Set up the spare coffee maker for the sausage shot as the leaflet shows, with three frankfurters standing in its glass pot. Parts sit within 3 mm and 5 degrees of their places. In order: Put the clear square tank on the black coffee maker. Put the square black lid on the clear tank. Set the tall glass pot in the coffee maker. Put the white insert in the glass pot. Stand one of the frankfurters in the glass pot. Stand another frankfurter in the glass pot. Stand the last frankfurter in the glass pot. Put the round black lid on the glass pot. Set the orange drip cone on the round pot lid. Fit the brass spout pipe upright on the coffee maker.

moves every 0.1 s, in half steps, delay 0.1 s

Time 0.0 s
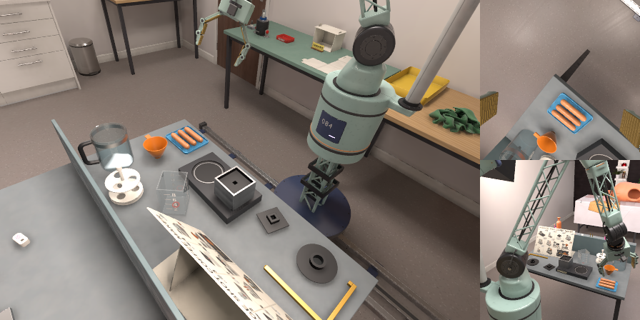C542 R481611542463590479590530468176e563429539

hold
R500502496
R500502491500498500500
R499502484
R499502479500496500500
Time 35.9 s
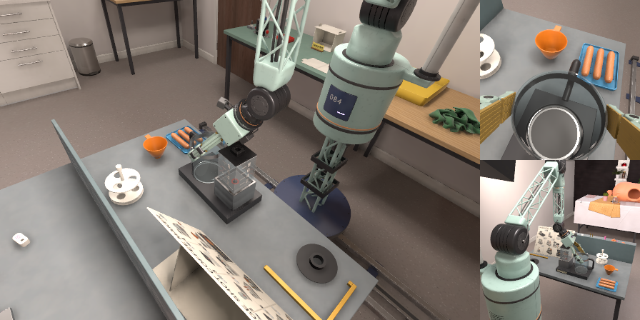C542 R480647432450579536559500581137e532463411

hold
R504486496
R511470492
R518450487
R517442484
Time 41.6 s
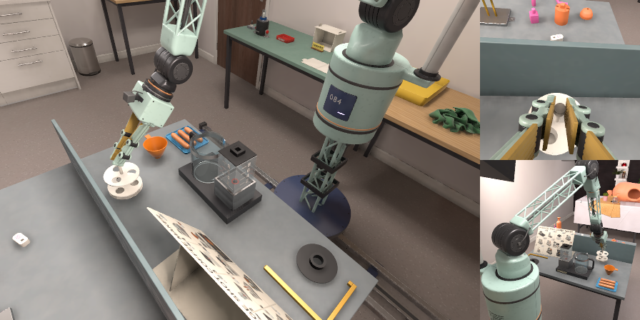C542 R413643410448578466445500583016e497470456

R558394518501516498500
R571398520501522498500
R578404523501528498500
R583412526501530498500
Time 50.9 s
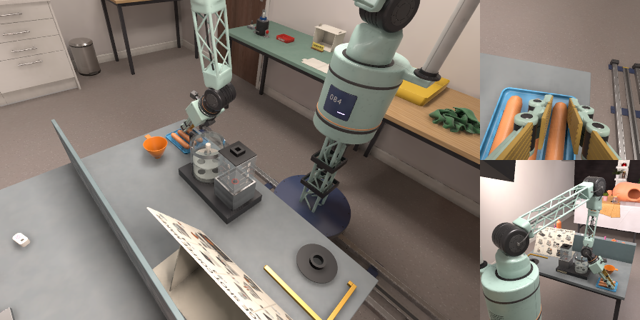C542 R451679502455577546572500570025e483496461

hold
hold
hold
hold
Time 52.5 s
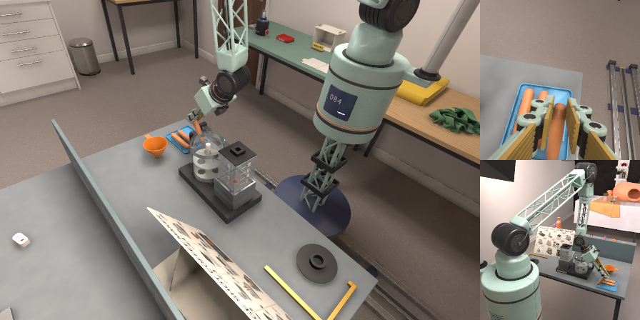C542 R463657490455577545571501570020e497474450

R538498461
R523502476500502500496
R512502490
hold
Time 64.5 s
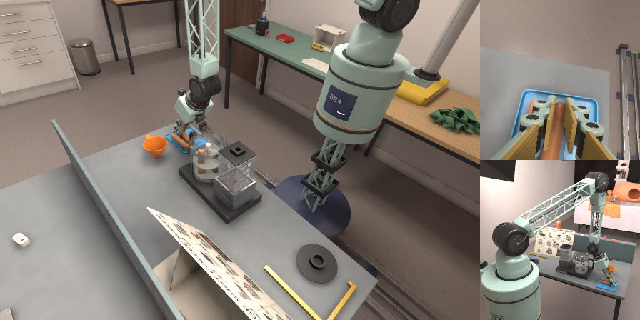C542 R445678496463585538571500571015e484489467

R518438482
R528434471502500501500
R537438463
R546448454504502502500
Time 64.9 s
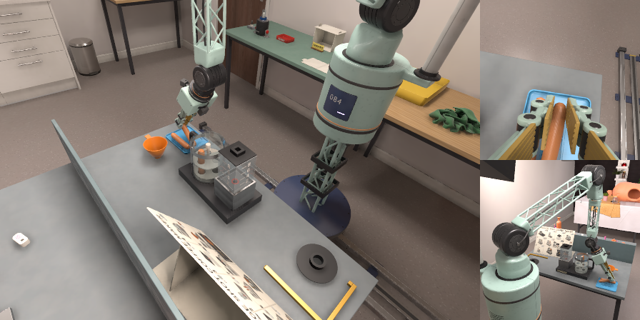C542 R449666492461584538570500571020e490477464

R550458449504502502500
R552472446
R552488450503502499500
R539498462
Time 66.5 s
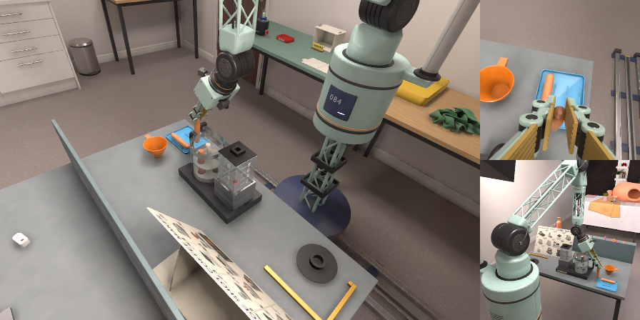C542 R466643473459583539569500572016e511456446

R524394452500480500500
R528398445501476498500
R532406436503472499500
R538416425503472499500
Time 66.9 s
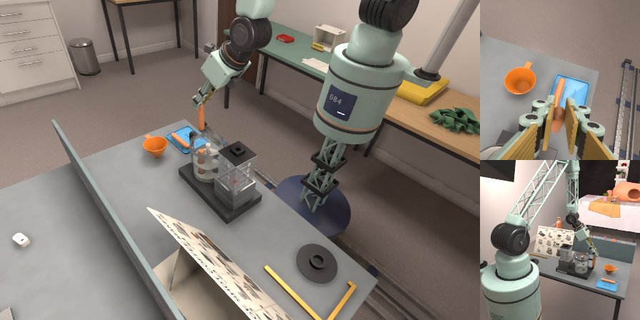C542 R471620463454583532557501582016e529434448

R540426415500474500500
R543444410500476500500
R546464409501480498500
R540490417501486498500
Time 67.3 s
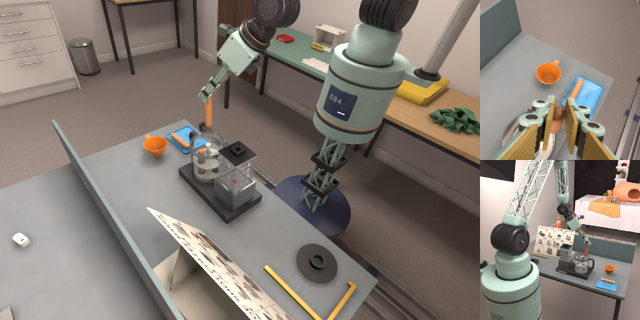C542 R480604446448582522540500592016e549420446

R532510431498490499500
R521526454
R511532474
R504528488
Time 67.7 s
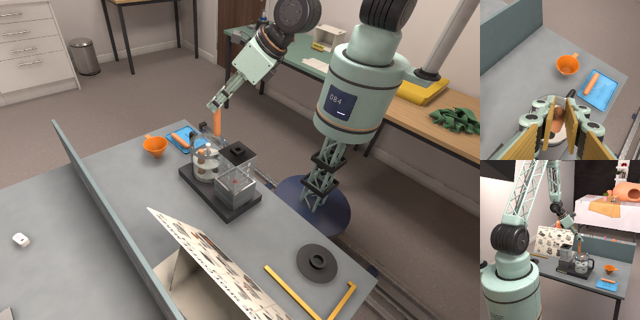C542 R488604431446582519532500595016e555421437

R502520496
hold
hold
hold
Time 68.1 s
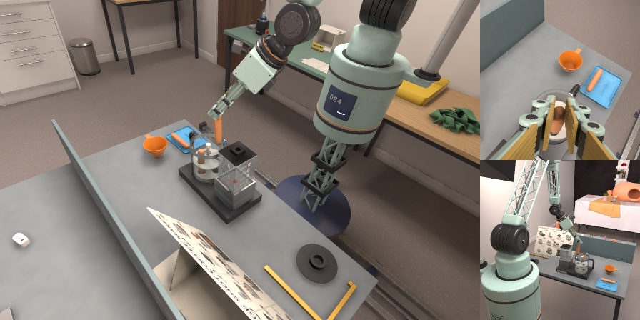C542 R488609429447583518532500595016e553424434

hold
hold
hold
hold
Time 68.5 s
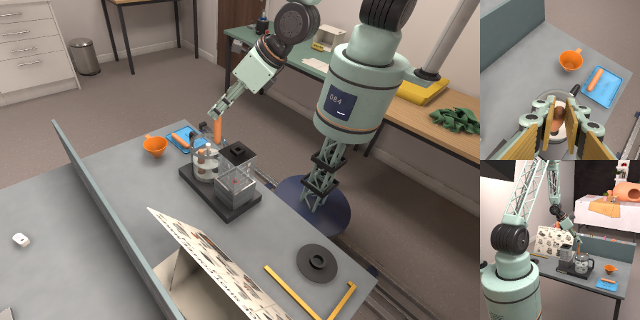C542 R488609429447583518532500595016e553424434

hold
hold
hold
hold
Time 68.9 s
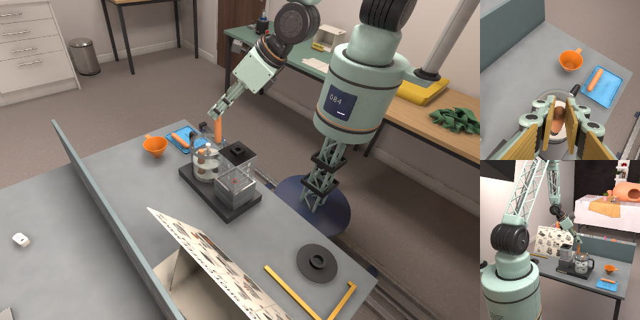C542 R488609429447583518532500595016e553424434

hold
hold
hold
hold
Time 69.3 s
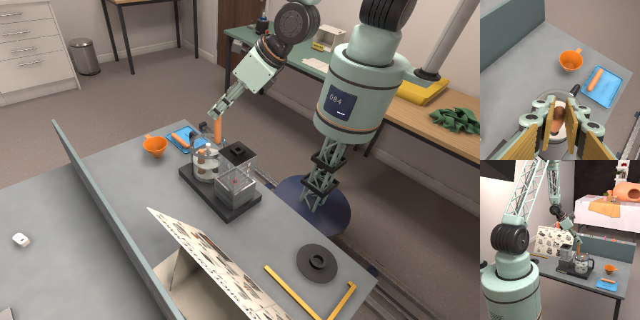C542 R488609429447583518532500595016e553424434

hold
hold
hold
hold
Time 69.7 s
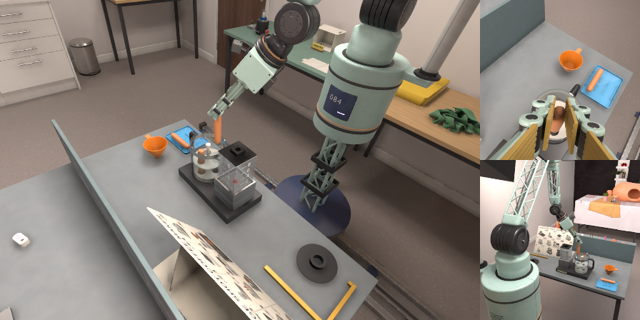C542 R488609429447583518532500595016e553424434

R501514498502500501500
R501528498504500502500
R502542496506500505500
R502550496509500509500
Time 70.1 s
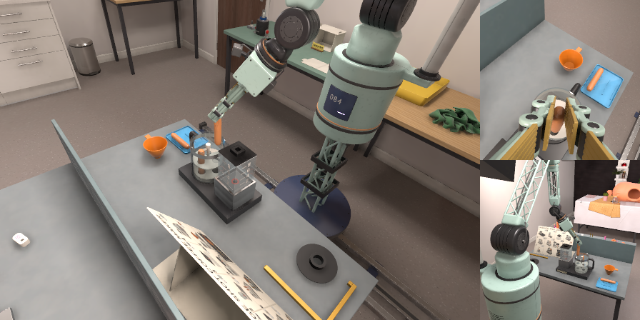C542 R488612429446582519532499595016e552427432

R502554496508500506500
R502554496504500504500
R500546500
R500538500
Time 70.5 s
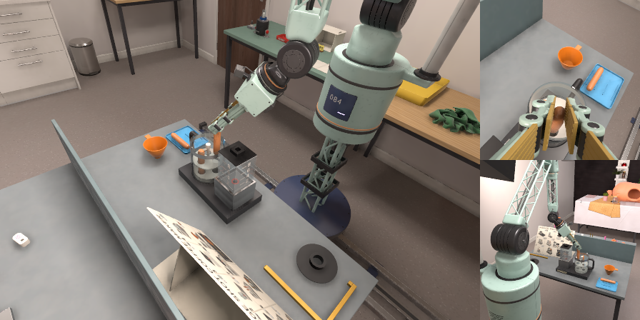C542 R489623429443579523533496594016e547440420

R500532500
R502528501
R501526498
R500526500
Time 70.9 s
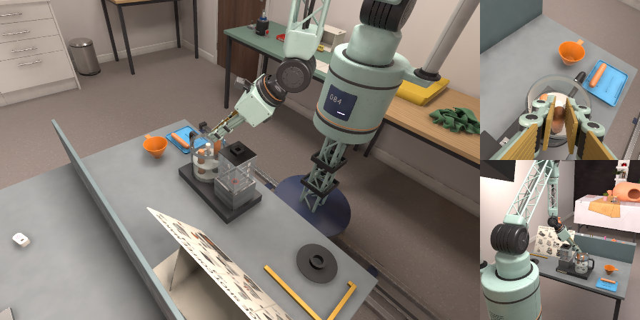C542 R489630429442578523532496595016e543447415

R500528500
R500528500
R499526502
R501522503
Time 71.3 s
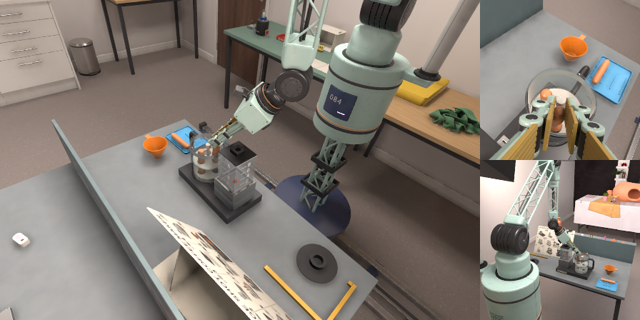C542 R489636428442578523532496595016e540452412

R500512500
hold
hold
hold
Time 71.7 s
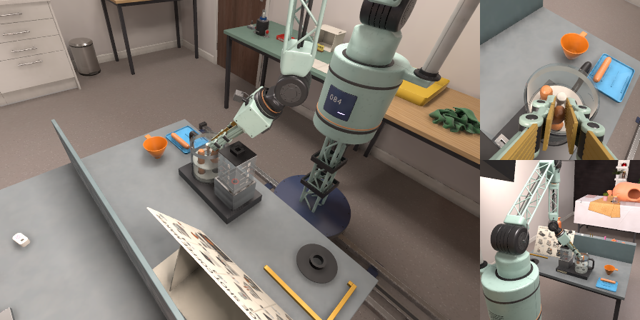C542 R489640428442578523532496595016e539455411

R500492500
R502482501
R502472501
R500466500
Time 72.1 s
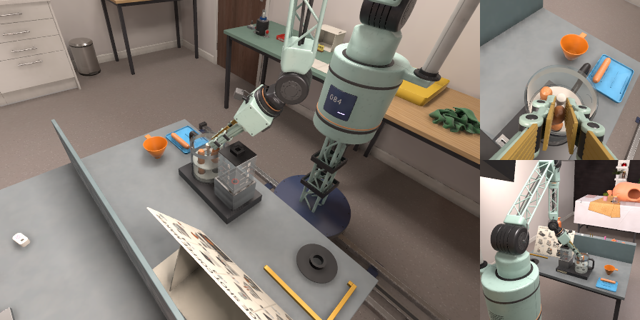C542 R489638428442578523532496595016e540453412

R500464500
R498464499
R498470499
R498476499
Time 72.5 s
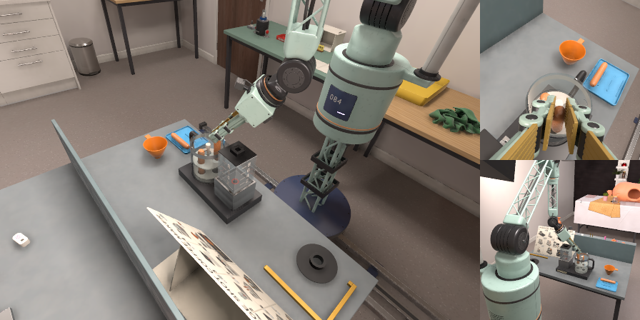C542 R489630428443579523532496595016e544446416

R500488500
hold
R500500500
hold
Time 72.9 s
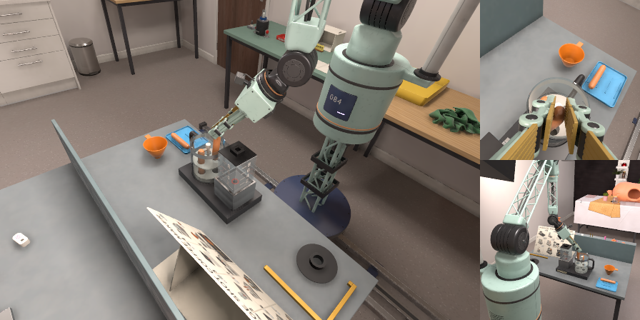C542 R489627428443579523532496595016e545443418

hold
hold
hold
hold
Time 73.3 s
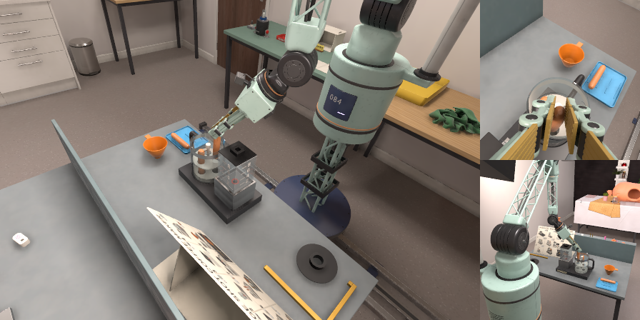C542 R489627428443579523532496595016e545443418

hold
hold
hold
hold
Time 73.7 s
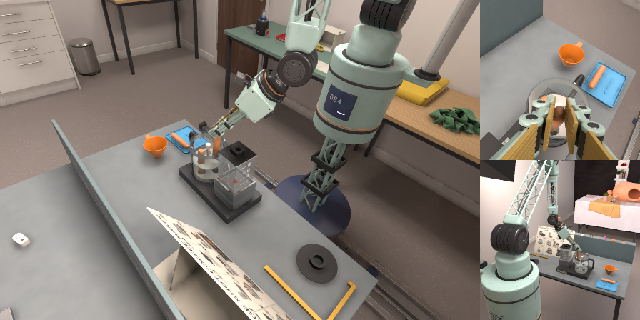C542 R489627428443579523532496595016e545443418

hold
hold
hold
hold
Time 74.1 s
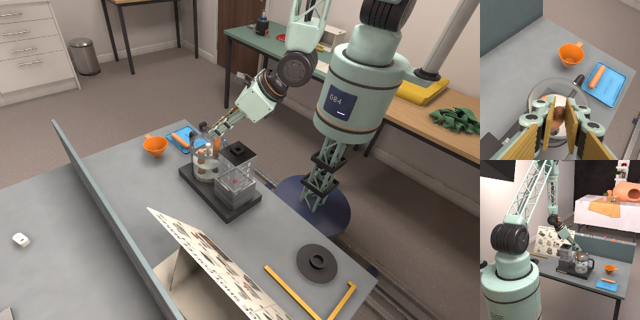C542 R489627428443579523532496595016e545443418

hold
hold
hold
hold
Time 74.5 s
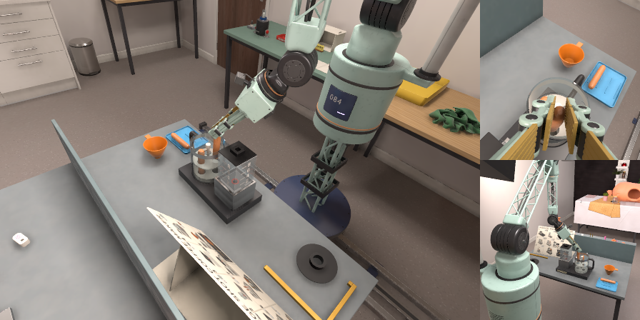C542 R489627428443579523532496595016e545443418

hold
R501504503503500499500
R502510505
R501512503503500499500
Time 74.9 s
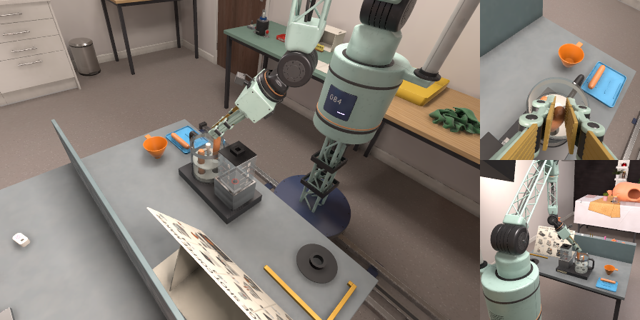C542 R489627429443579523532496595016e545443417

R501510503503500499500
hold
hold
hold
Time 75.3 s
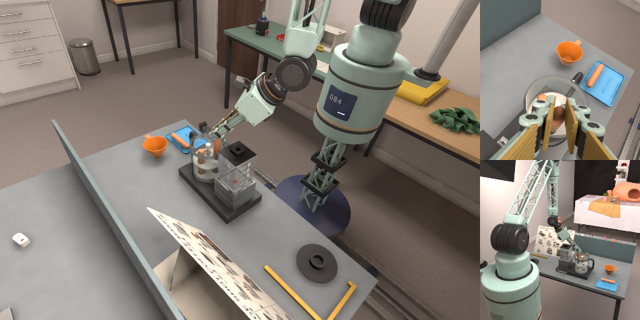C542 R489629429443578525532494594016e544445416

R500500500
hold
hold
hold
